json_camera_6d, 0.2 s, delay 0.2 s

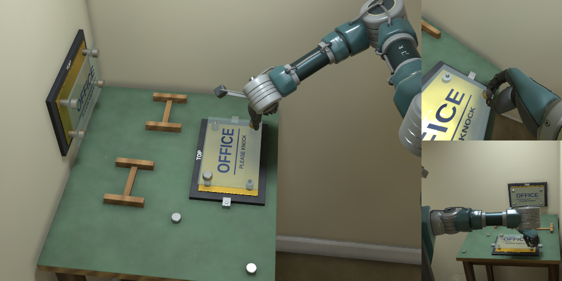R 123 -51 1432, -1 68 73, 20 -71 67, 14, tips 11 32 123, 23 62 124, 9 59 125, -10 43 56, -22 41 51. Base. Camera 1919, 1 -68 -73
{"arm": {"position": [0.123, -0.051, 1.432], "rotation": [-0.980, -0.150, 0.127, 0.197, -0.715, 0.671], "gripper": 0.014, "thumb": [0.011, 0.032, 0.123], "index": [0.023, 0.062, 0.124], "middle": [0.009, 0.059, 0.125], "ring": [-0.010, 0.043, 0.056], "little": [-0.022, 0.041, 0.051]}, "base": [0.000, 0.000, 0.000]}

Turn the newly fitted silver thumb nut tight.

{"arm": {"position": [0.121, -0.048, 1.432], "rotation": [-0.652, -0.559, 0.513, 0.758, -0.467, 0.456], "gripper": 0.000, "thumb": [0.023, 0.065, 0.108], "index": [0.021, 0.046, 0.118], "middle": [0.006, 0.043, 0.117], "ring": [-0.011, 0.043, 0.055], "little": [-0.021, 0.041, 0.051]}, "base": [0.000, 0.000, 0.000]}
